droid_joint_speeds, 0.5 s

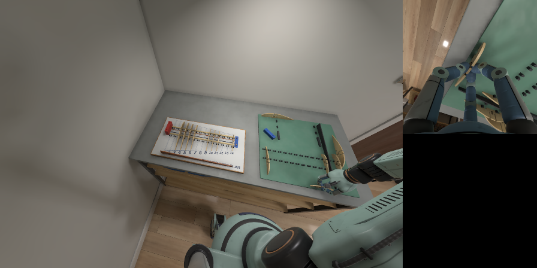R joints 46 42 111 2 27 -48, 299 -339 37, -5 0 -100, 100 -1 -5, 1, tips 0 -9 147, 6 6 145, -5 6 146. Torso joints 319. Base. Camera 37 224 737, 53 11 -84, 20 -98 0

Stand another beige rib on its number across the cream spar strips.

[-0.22, -0.32, 0.18, 0.01, 0.14, 0.56, 0.97, 0.000, 0.000, 0.000, 0.000, 0.000, 0.000, 0.000, 0.000, 0.000, 0.000, 0.000, 0.000, 0.000]
